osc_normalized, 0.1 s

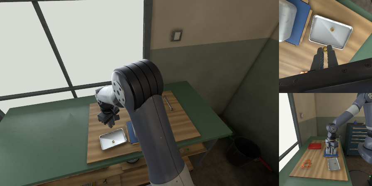R 493 179 137, -1 -1 -100, -68 74 0, 12. Base. Camera 23 134 757, 73 -18 -65, -24 -97 0

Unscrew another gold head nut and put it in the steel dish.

[-0.006, 0.026, -0.150, -0.005, 0.005, -0.219, 1.00, 0.000, 0.000, 0.000]
